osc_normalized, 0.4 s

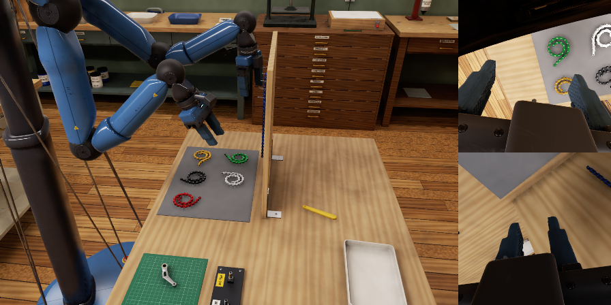R 433 -284 1107, 48 -7 -87, 64 71 30, 34. L 634 -17 1131, 11 -5 -99, -76 -65 -5, 94. Camera 214 -1231 1642, 23 82 -52, 96 -27 -1

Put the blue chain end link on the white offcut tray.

[0.338, 0.264, 0.342, -0.066, -0.149, 0.166, 0.28, 0.000, 0.000, 0.000, 0.000, 0.000, 0.000, -1.00]
